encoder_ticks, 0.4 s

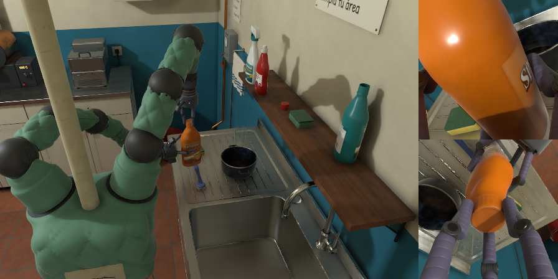R joints 21 20 21 89 -27 46 6, 508 -386 1211, 0 0 -100, 16 99 0, 38. L joints -24 92 26 46 122 61 10, 522 -390 1066, 24 -97 0, -97 -24 1, 85. Torso joints 514. Camera -785 -225 1970, 82 -16 -55, -19 -98 0
2282,2277,2282,3062,1746,2571,2121,38,1776,3094,2339,2571,3441,2741,2161,85,514

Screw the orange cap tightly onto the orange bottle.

2282,2266,2300,3047,1751,2579,2445,21,1774,3092,2343,2573,3451,2741,2153,66,515
